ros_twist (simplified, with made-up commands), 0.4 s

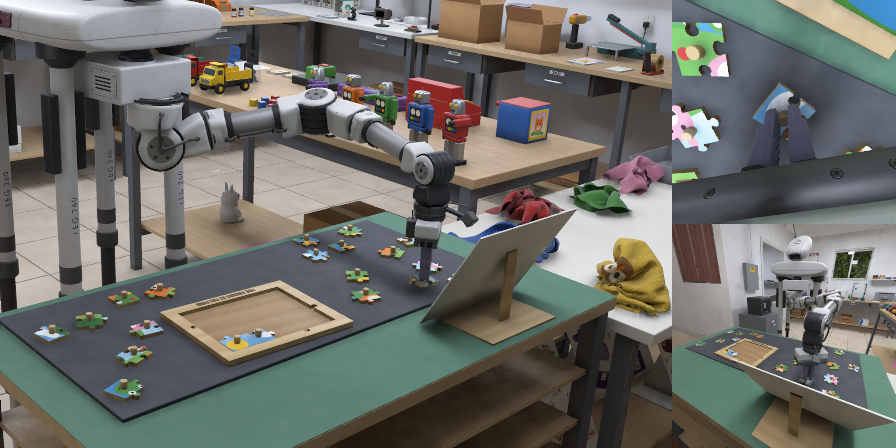R 825 206 45, 1 -1 -100, 46 -89 1, 10. Base. Camera 1732 -1289 750, -57 75 -33, 78 62 5

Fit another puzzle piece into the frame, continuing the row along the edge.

twist: {linear: {x: -0.024, y: -0.139, z: 0.064}, angular: {x: 0.00, y: -0.01, z: -0.59}}
gripper: {position: 0.000}
cmd_vel: {linear: {x: 0.000, y: 0.000}, angular: {z: 0.000}}
